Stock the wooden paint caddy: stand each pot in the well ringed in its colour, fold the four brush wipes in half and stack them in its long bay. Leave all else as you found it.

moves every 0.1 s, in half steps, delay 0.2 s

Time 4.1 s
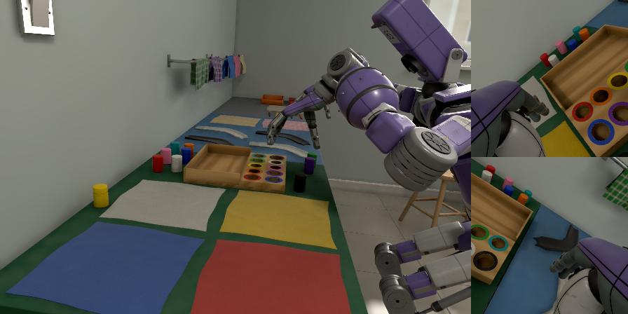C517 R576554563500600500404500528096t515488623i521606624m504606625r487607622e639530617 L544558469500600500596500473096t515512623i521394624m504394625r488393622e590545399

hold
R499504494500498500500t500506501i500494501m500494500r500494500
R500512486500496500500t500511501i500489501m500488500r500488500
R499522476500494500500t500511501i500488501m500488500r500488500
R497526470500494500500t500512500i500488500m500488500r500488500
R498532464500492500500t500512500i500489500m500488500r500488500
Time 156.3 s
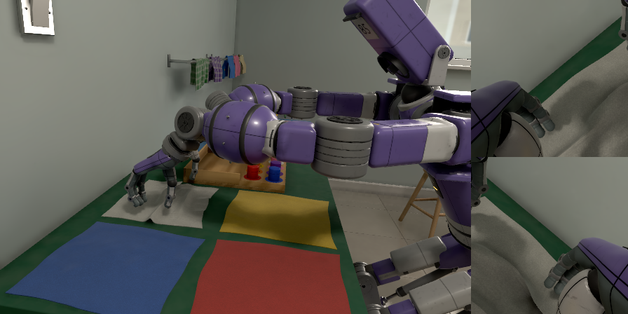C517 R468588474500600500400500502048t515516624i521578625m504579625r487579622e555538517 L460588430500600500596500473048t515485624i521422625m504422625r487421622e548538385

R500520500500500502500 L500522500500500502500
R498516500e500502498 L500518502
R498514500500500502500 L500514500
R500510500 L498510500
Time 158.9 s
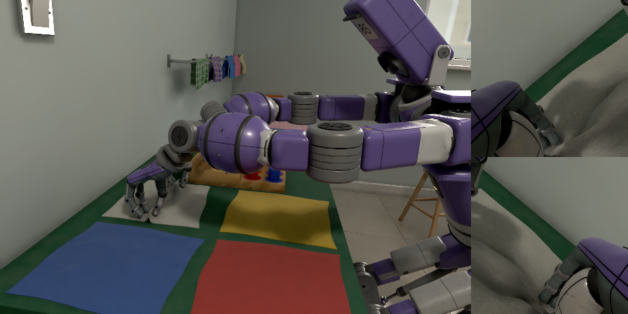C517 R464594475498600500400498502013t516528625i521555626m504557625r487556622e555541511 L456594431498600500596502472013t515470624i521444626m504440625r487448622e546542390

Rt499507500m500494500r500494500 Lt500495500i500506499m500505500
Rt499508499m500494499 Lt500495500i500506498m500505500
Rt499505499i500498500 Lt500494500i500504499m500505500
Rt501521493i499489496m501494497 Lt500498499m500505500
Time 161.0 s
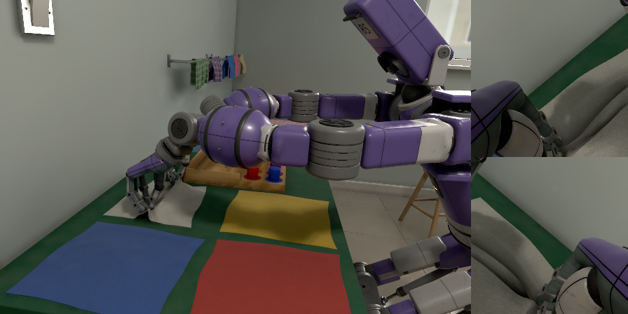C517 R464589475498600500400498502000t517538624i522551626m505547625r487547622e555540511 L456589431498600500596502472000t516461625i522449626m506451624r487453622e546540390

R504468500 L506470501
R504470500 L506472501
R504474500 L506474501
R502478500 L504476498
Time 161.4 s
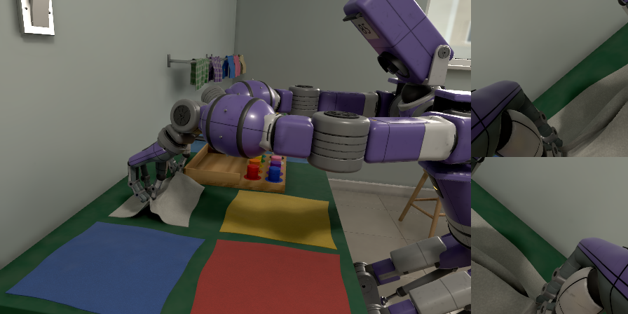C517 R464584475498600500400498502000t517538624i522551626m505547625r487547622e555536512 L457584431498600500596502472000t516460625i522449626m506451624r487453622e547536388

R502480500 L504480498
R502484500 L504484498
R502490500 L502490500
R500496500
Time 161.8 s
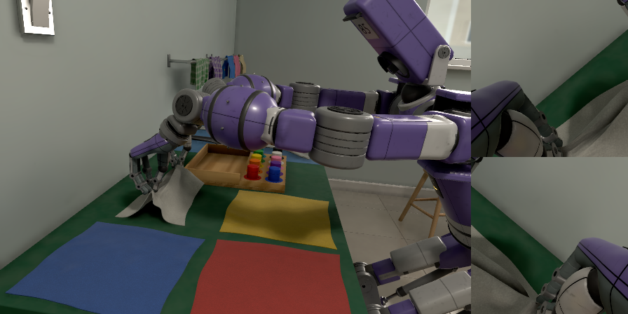C517 R465578475498600500400498502000t517538624i522551626m505547625r487547622e555534513 L458578430498600500596502472000t516460625i522449626m506451624r487453622e547534387

L500498500
hold
hold
hold
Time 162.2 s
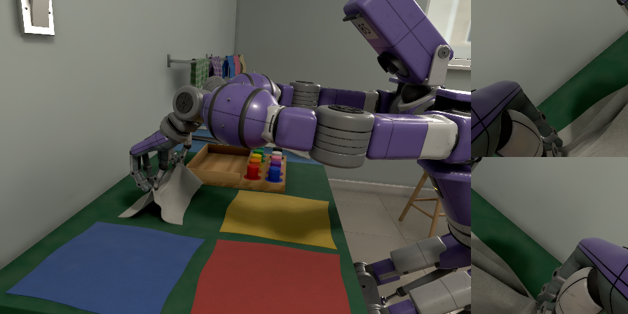C517 R465577475498600500400498502000t517538624i522551626m505547625r487547622e555533513 L458577430498600500596502472000t516460625i522449626m506451624r487453622e548534387

hold
R500498500
R502486498 L502488500
R504472498 L504474500
R506456499 L506456499
R508446499e506464505 L508446499
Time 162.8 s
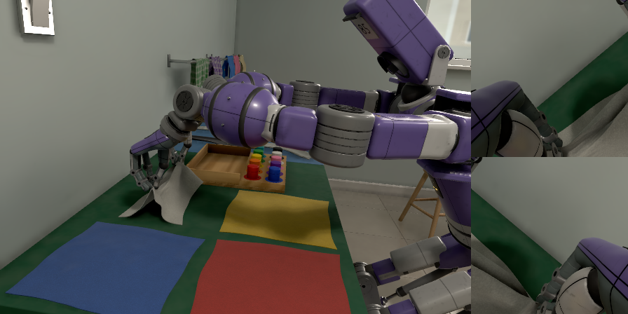C517 R465576475498600500400498502000t517538624i522551626m505547625r487547622e555533513 L458576430498600500596502472000t516460625i522449626m506451624r487453622e548533387

R510434499 L510434499
R510426501 L512424499
R513430510 L513428506
R514438518 L514438518
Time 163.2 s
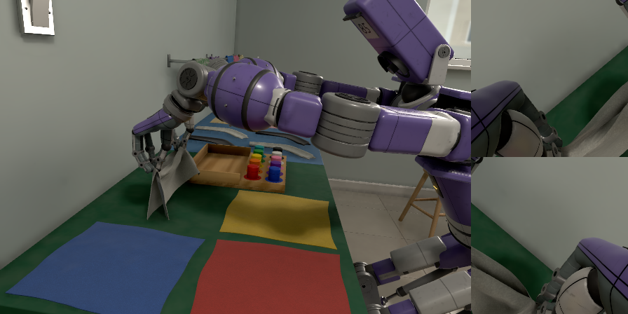C517 R467564475498600500400498502000t517538624i522551626m505547625r487547622e556526514 L460564430498600500596502472000t516460625i522449626m506451624r487453622e548529386

R514454534 L514454534e501472512
R517468548 L517470548e498478518
R521484565 L519484563e497480522
R522494573 L522494575e493488527
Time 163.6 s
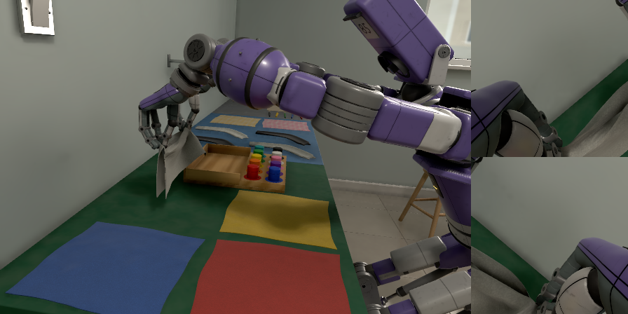C517 R470553479498600500400498502000t517538624i522551626m505547625r487547622e557520518 L463552435498600500596502472000t516460625i522449626m506451624r487453622e549523388

R521500577 L521500577
R521502579e521500577 L521500579
R521500579 L521498579
R523500579 L523500579
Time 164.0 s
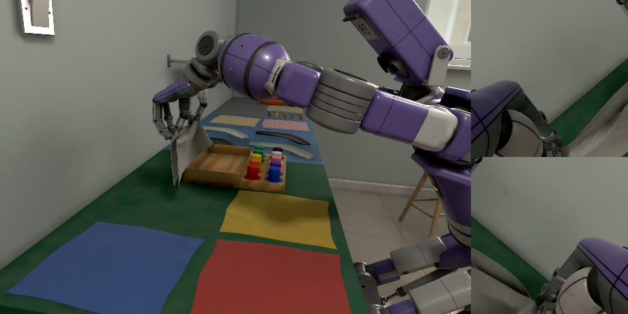C517 R474551494498600500400498502000t517538624i522551626m505547625r487547622e560520534 L467551450498600500596502472000t516460625i522449626m506451624r487453622e547520393

R523502579 L523502579
R521500579 L521500579
R521500579 L521500577
R521500579e534502552 L521500577e498488550
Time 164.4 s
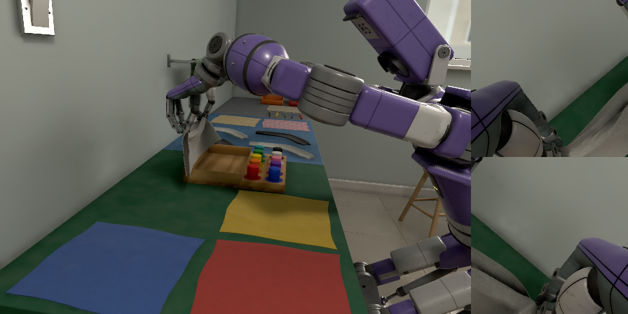C517 R479551510498600500400498502000t517538624i522551626m505547625r487547622e565521548 L472551466498600500596502472000t516460625i522449626m506451624r487453622e545519402

R521500579 L521500579
R521498577 L521498577
R521500577 L521502577
R522502575 L520502573
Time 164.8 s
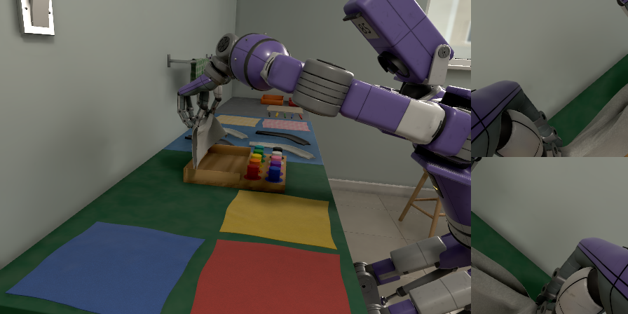C517 R483551527498600500400498502000t517538624i522551626m505547625r487547622e572522559 L476551482498600500596502472000t516460625i522449626m506451624r487453622e544517413

R519502565 L519502565
R516504556 L516504556
R510514537e522504521 L510514537502500502500
R506524521 L506524521
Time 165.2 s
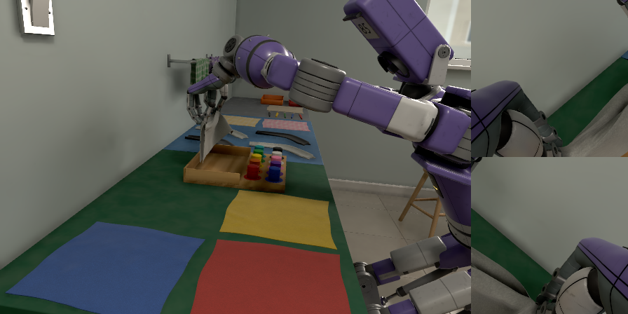C517 R487551541498600500400498502000t517538624i522551626m505547625r487547622e579524568 L480551496498600500596502472000t516460625i522449626m506451624r487453622e544517425

R501528506 L501528506e498508498
R500526500 L502526502e498504496
R500518500 L500516500
hold
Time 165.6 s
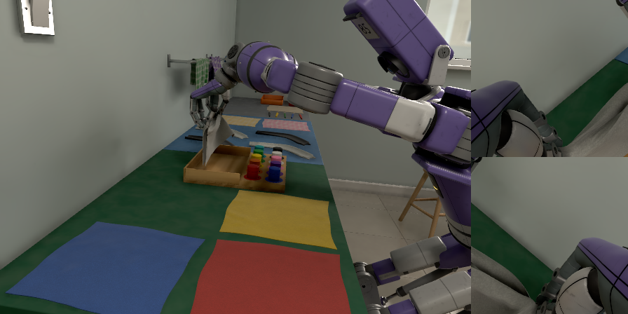C517 R488556545498600500400498502000t517538624i522551626m505547625r487547622e581526571 L481556500497600501596503472000t516460625i522449626m506451624r487453622e544518428

hold
hold
hold
hold
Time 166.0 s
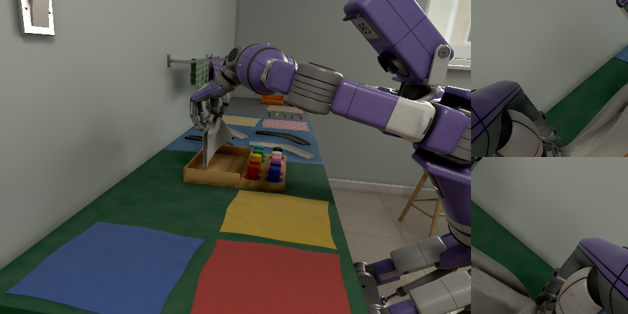C517 R488558545498600500400498502000t517538624i522551626m505547625r487547622e582527571 L481557501497600501596503472000t516460625i522449626m506451624r487453622e544518428

hold
hold
hold
hold
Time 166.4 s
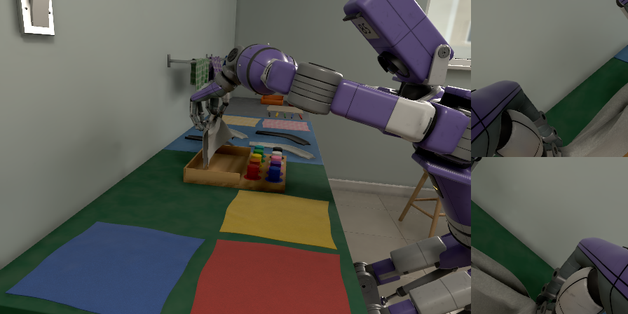C517 R488558545498600500400498502000t517538624i522551626m505547625r487547622e582527571 L481557501497600501596503472000t516460625i522449626m506451624r487453622e544518428

hold
hold
hold
hold
